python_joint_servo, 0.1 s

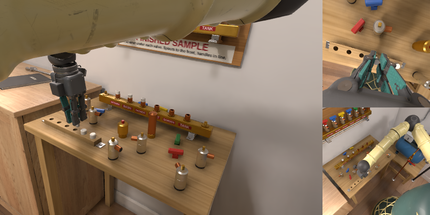R joints 101 9 74 118 86 73 -87, 511 188 828, 12 3 -99, 28 -96 0, 14. Torso joints 560. Camera 283 -379 1131, 68 61 -40, 70 -71 9
arm.servo_j([1.769, 0.158, 1.293, 2.060, 1.502, 1.271, -1.520])
arm.gripper.move(0.014)
torso.move(0.560)

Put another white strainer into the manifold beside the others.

arm.servo_j([1.793, 0.201, 1.305, 2.015, 1.549, 1.278, -1.617])
arm.gripper.move(0.009)
